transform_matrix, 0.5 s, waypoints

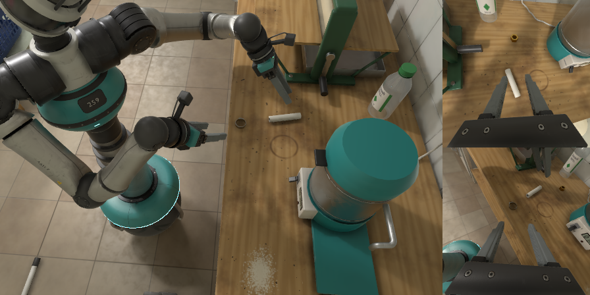R 306 204 114, -4 72 -69, 98 18 13, 53. L 348 450 112, 57 24 -79, 61 -76 21, 39. Camera 669 -74 778, -40 34 -85, 65 76 -1
right matrix: -0.218 0.975 -0.036 0.306 0.669 0.176 0.722 0.204 0.710 0.133 -0.691 0.114; gripper: 0.053
left matrix: 0.546 0.615 0.569 0.348 0.606 -0.759 0.239 0.450 0.579 0.214 -0.787 0.112; gripper: 0.039

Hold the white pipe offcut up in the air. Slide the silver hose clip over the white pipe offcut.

right matrix: -0.328 0.921 -0.209 0.281 0.751 0.389 0.533 0.320 0.572 0.018 -0.820 0.089
left matrix: 0.485 0.843 0.235 0.369 0.792 -0.537 0.291 0.472 0.371 0.045 -0.928 0.088
